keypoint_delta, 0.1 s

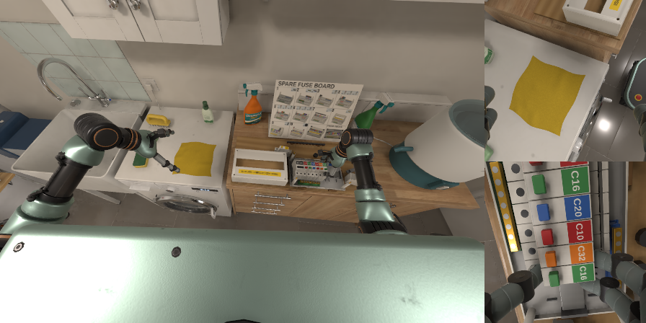R 393 680 346, 0 100 1, 15 -1 99, 35, tips 0 -26 144, 12 31 146, -12 21 145. L -259 504 328, 33 88 34, 29 25 -92, 126, tips 0 75 145, 12 -74 147, -12 -74 147. Base. Camera 760, 0 87 49, 100 0 0

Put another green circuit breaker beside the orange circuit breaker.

R501500500502499516497500485t500511497i500487498m500496499 L502500503500500499500500499 B500500500
